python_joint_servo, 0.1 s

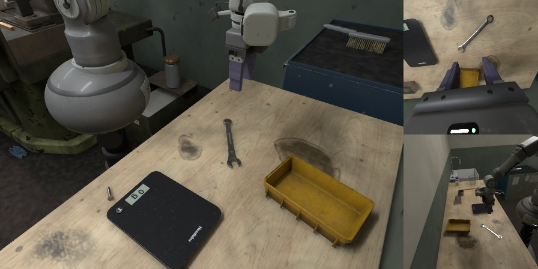R joints 26 30 -14 105 10 47 -3, 411 -288 233, 0 1 -100, 67 74 1, 52. Torso joints 276. Camera 238 -812 528, 11 75 -65, 99 -15 -1
arm.servo_j([0.457, 0.518, -0.248, 1.828, 0.174, 0.819, -0.060])
arm.gripper.move(0.052)
torso.move(0.276)

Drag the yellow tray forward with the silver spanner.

arm.servo_j([0.413, 0.558, -0.289, 1.862, 0.224, 0.756, 0.122])
